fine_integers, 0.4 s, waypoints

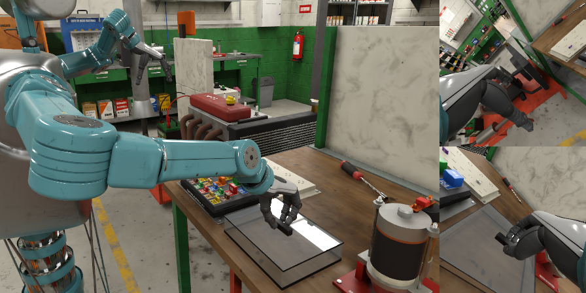R 484 -484 66, 10 0 -100, 100 1 10, 16, tips 16 33 124, 23 63 125, 6 63 125. L 443 187 288, 0 0 -100, -100 0 0, 96, tips 15 12 123, 21 -106 124, 4 -106 125. Base. Camera 72 -958 480, 45 82 -36, 87 -49 -2
48376,-48375,6583,21621,21790,1058,1565,1557,3254,12354,2347,6312,12465,634,6328,12457,44257,18655,28819,22222,-22200,-1,9600,1523,1198,12310,2116,-10567,12423,410,-10622,12529,0,0,0

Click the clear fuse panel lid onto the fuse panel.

48379,-48383,6604,21621,21786,1058,1645,1502,3204,12413,2413,6071,12534,632,5956,12556,44257,18659,28813,22224,-22195,-4,9600,1523,1198,12310,2116,-10567,12423,410,-10622,12529,-6,15,-1
